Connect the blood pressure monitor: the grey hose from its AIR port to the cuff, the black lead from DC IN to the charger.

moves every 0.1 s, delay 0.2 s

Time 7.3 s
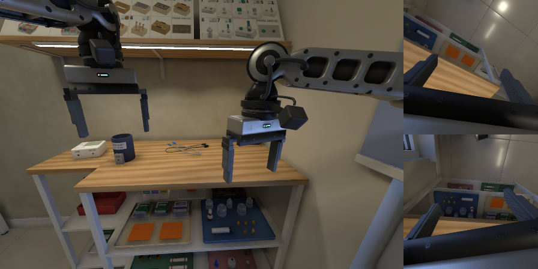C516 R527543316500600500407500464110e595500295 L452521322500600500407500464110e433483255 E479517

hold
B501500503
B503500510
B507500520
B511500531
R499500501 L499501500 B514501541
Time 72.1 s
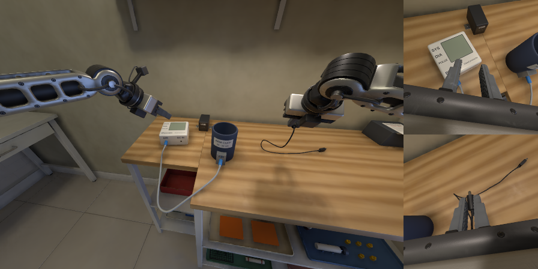C535 R569555344517580558596499474011e620525276 L465558365543571556579500438031e399518276 E488535

R448495479497482501500e487483518
R447498479497482501500e483483521
R447500480497482501500e479483523
R447502482498484500500
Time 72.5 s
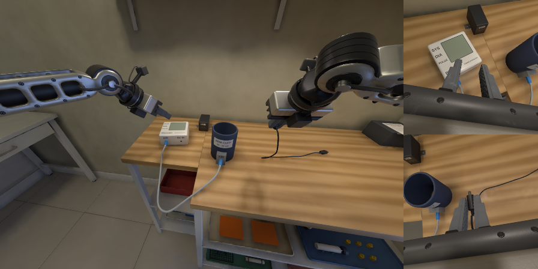C535 R548552335501582557600499500011e614518284 L465559365543571556579500438031e399518276 E488535

R447504484499486500500
R447507488500489501500
R449509493501492501500e461487529
R449511498502495501500e455487528
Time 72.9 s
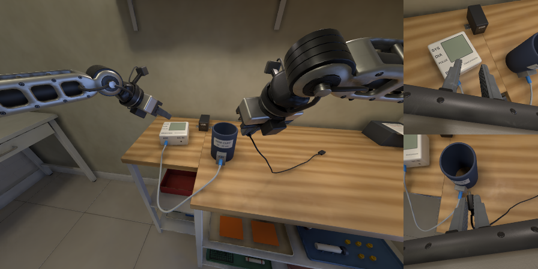C535 R528553328490584554598499521011e605513293 L465559365543571556579500438031e399518276 E488535

R450514502503498501500
R450517507504502502500
R452518511505504502500
R456520515505505502500
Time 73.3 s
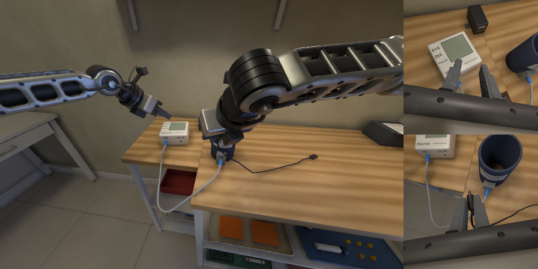C535 R503558327485582556596499528011e580508308 L465558365543571556579500439031e399518276 E488535

R462522518506506502500 L500501502
R469526523506506502500e461513510 L503507512
R475528528506506501500e466515507 L506514523
R483530533507507501500e473519506 L508521535
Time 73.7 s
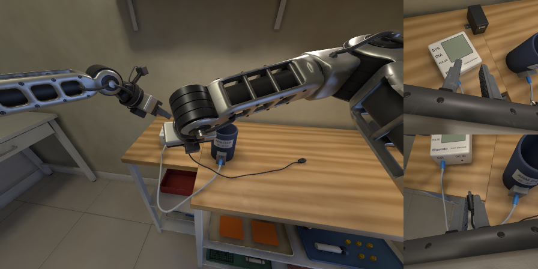C535 R485567333488577563598500520011e559512314 L465559366543571556579500439031e400519278 E488535

R489532536507508501500e477521505 L510524542
R493532537506508501500 L510526540
R495530535506507501500 L510526534
R498525529504504501500 L509524524
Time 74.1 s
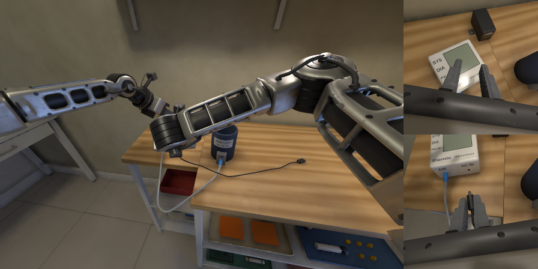C535 R478581347494571570600499509011e548520316 L469568381544571555579500438031e414528287 E488535

R500520522503502500500 L509521515
R501513515 L506514508
R500508509 L503509505
R501503505 L501504503
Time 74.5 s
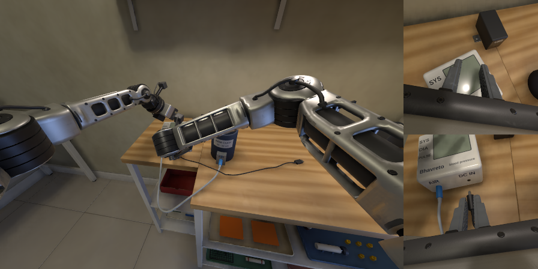C535 R476590357497567574600500504011e545526316 L472577390544571555579500438031e424534291 E488535

hold
hold
hold
hold
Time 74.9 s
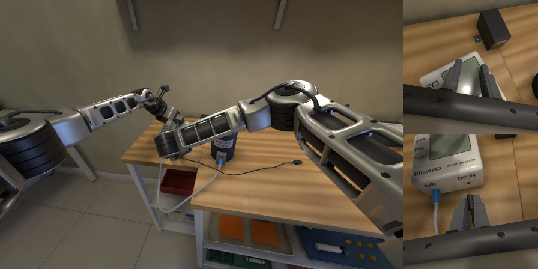C535 R476592359497567574600500504011e544528317 L473579391543571556579500438031e427536292 E488535

hold
L500499500
hold
L500499500
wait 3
L500503500
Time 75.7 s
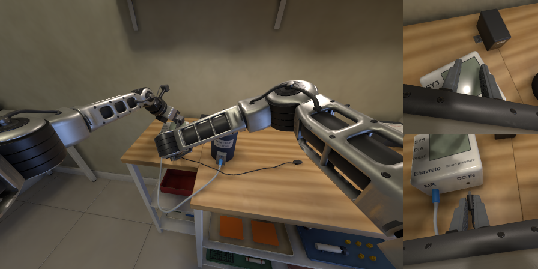C535 R476592359497567574600500504011e544528317 L473579391543571556579500438031e426536292 E488535

R500500501 L500506500
R500500503 L501509500
R500500504 L501511500
R500500504 L500512500
R500501504 L500512501
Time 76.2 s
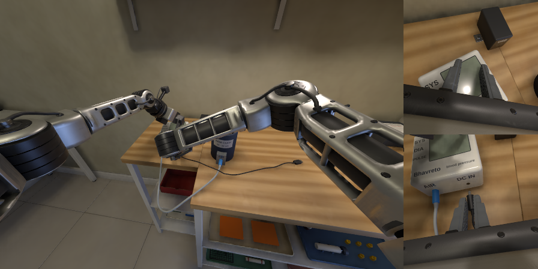C535 R476592360497567574600500504011e544528317 L473582391543571556579500438031e427537292 E488535

R499501504501499500500 L500516501
R499502504 L500520500
R500501504 L499522498
L499524498
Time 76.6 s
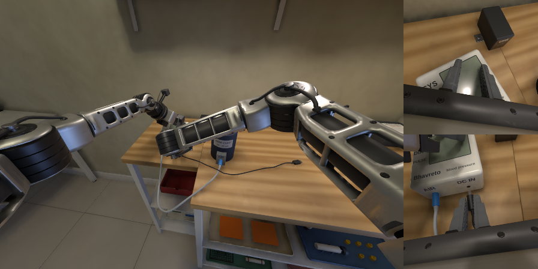C535 R476592362497566575600500505011e544529317 L473582392544569557579500439031e427539293 E488535

hold
hold
hold
hold
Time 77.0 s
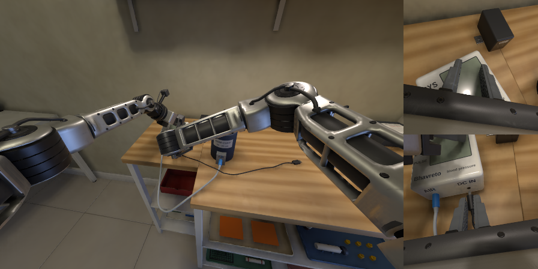C534 R476592363497566575600500505011e544529318 L473582393545567559579500439031e427539293 E488535

R499502503
R499503504
hold
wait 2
R500502502
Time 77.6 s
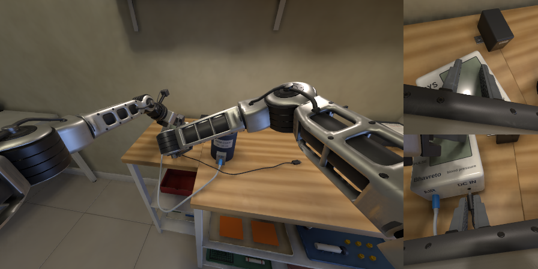C534 R476592363497566575600500505011e544529318 L473582393545567559579500439031e427539293 E488535

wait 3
R500502503
hold
R499502504
R499502504
R499502505
R500502507
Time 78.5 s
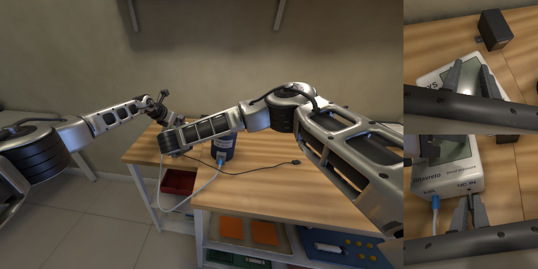C534 R476592364497566575600499504011e544529318 L473582393545567559579500439031e427539293 E488535

R500502508 L499524496
R500501510 L500524495
R500501513 L500524494
R499502515 L499524494
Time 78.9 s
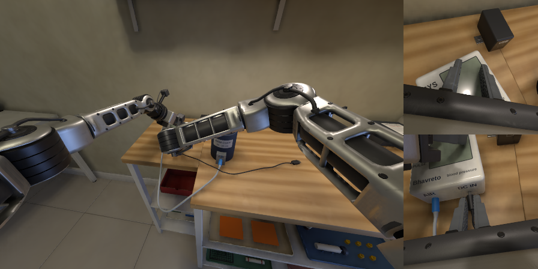C534 R476592365497566575600499505011e544529318 L473582393545567559579500439031e426539293 E488535

R499502516 L499524494
R500502515
R500502514
R500502514502500500500
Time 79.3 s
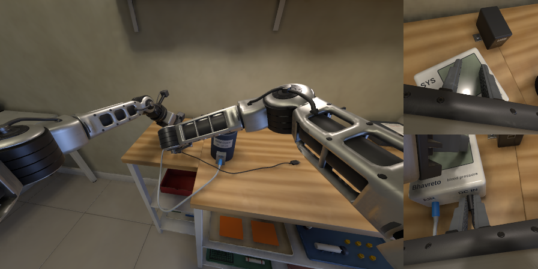C534 R476593368497567574600499504011e544530318 L473582391545568558579500439031e423539292 E488535

hold
hold
R500502512 L499524500
R500502511 L499524502
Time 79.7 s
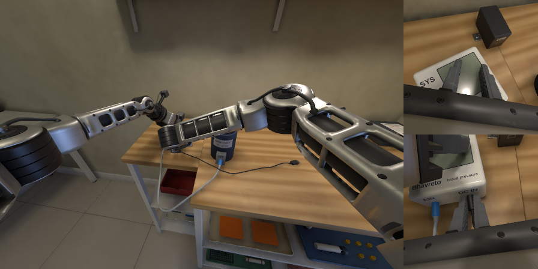C534 R476593368498568574600499504011e543530318 L473582391545568558579500439031e423539292 E488535

R500502507 L499524503
R500502504 L499524503
R500502502
R499502501
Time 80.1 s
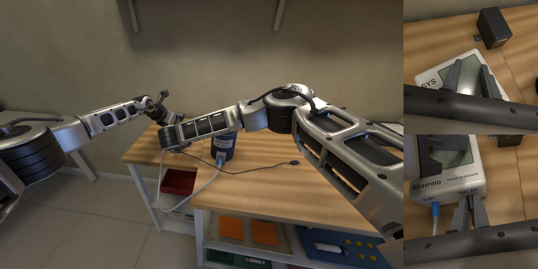C534 R476592367498567574600499504011e544530318 L473582392545567558579500439031e425539293 E488535

hold
hold
R500501502500500500516 L499517498
L499510498
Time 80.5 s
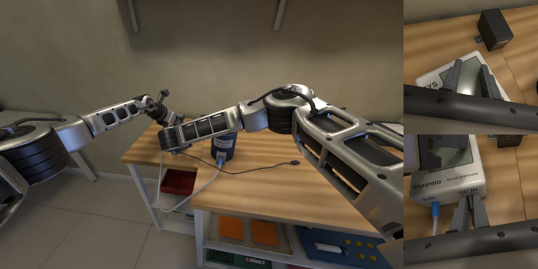C534 R476593367498566575600499504011e544530317 L473582392545567558579500439031e426539293 E488535

L500502498
L500494499
L500492500
R500500500
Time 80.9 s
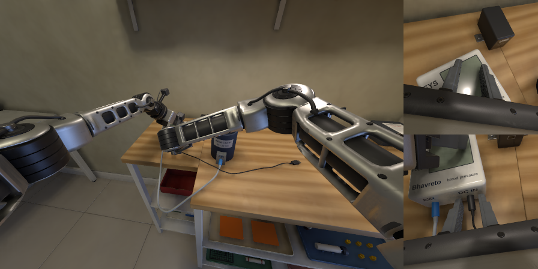C535 R476592367497566575600499504027e544530317 L473582391544570556579500438031e427537292 E488535

hold
hold
hold
hold
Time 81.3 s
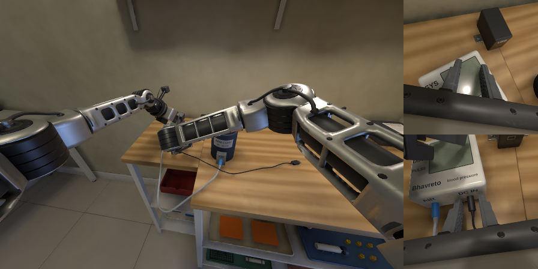C535 R476592367497566575600499504027e544530317 L473580391543571556579500438031e427537292 E488535

R500501499
R500500498
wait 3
R500495498e500492499 L499494498
R501488494e502488499 L497487496500500500505
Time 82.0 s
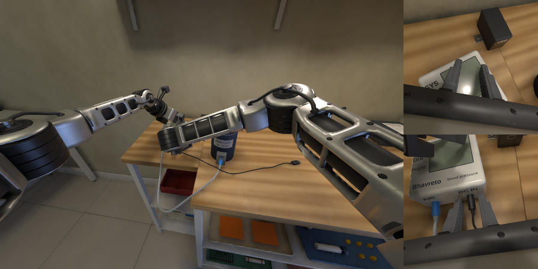C535 R476592366497566575600499504027e544530317 L473580391543571556579500438031e427536292 E488535

R502478488499501500500 L491477492501502499500
R506472483499502500500 L484471488502504498519
R515475476498505500500 L473470483504509496500
R525481470496509501500 L465473479506514494504
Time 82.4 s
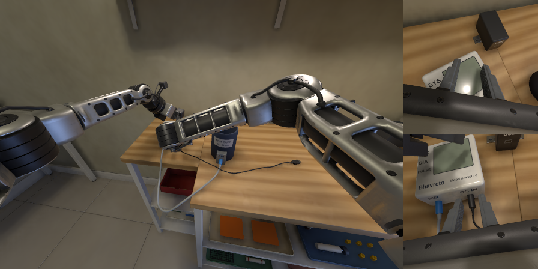C535 R477587363498566575600499504027e545524316 L472574389544570556578500438036e423533291 E488535

R534487466495512501500 L461476478506516493500e461506480
R540490463494514501500 L462477478506516493500e469505482
R543492463494515501500 L470481482505513494500
R544493465494515501500 L480488488503509496500
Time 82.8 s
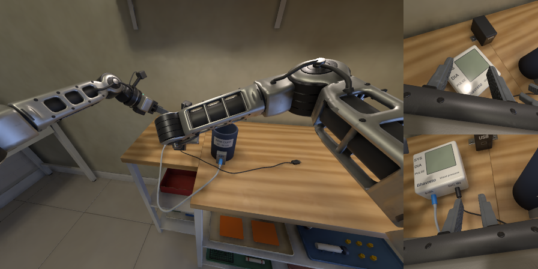C535 R488578349507570571600500490027e555517316 L456561380561561551564500423060e403534282 E488535

R546494468493516502500 L491495495
R548496472493517502500 L497499499500501499500
R551497476493518502500e536497491 L500500500
R553499480493518503500e540491486
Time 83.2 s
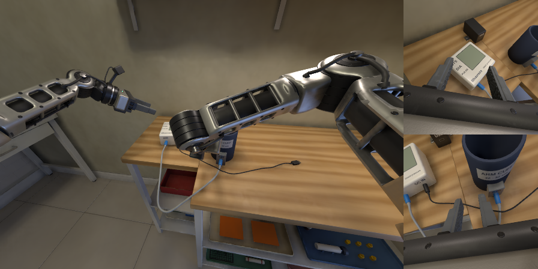C535 R507575335519577561595501469027e568516314 L449557376569556546556500417060e400535279 E488535

R555500485493519503500e544490482
R555501490493520503500e546497479
R555502496494520504500e547506476
R554503501495520504500e547509473
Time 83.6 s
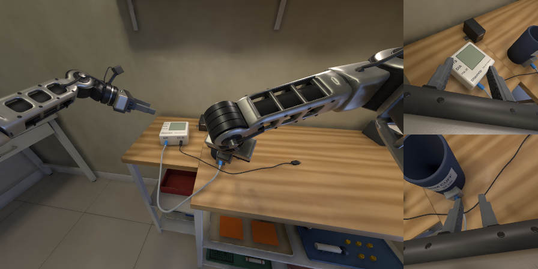C535 R530574328530583547583501445027e586513307 L449557376569556546556500417060e400535279 E488535

R553503506495520504500
R552504511496521503500
R551504516497521503500
R551505518498521503503
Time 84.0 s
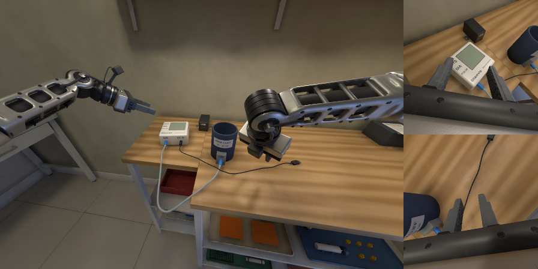C535 R553575329536588531564501423027e604518295 L449557376569556546556500417060e400535279 E488535

R551505520498520503500
R549506519498520503500
R543509517499518503500
R535513514499514502500e506505493
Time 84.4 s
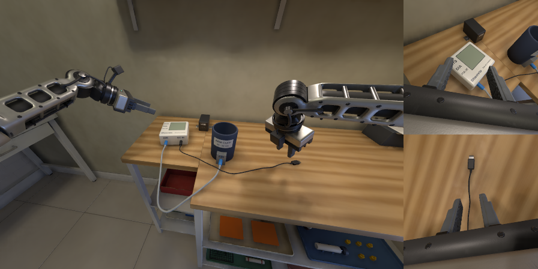C535 R574577337538591516537500407030e613523287 L449557376569556546556500417060e400535279 E488535

R520516509499508501500e502503498
R506516503e500501500
R500510500
R499503500501500500500
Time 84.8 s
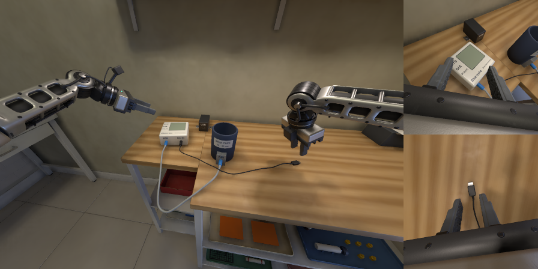C535 R587583342538592507520499402030e614525285 L449557376569556546556500417060e400535279 E488535

hold
hold
hold
hold
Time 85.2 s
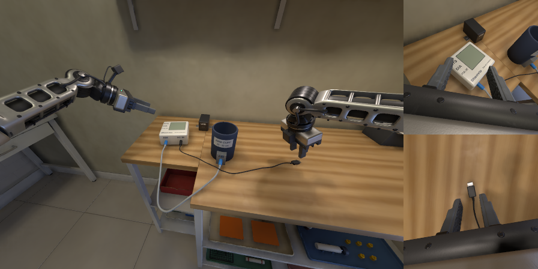C535 R586584342538592508520500402030e615525285 L449557376569556546556500417060e400535279 E488535

hold
R500499500
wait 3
R501503501
R503507501
R505514501
